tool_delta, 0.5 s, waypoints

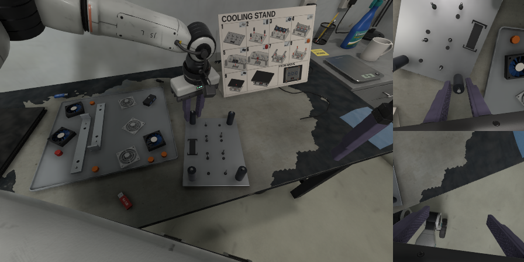R 366 302 162, 0 100 0, 97 0 -25, 128. L -14 416 401, -7 99 12, -88 -1 -48, 33. Base. Head 15 52. Camera 470, 0 78 62, 100 0 0

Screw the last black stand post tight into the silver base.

R500500500 L500500501499502486503 B500500500 E500500
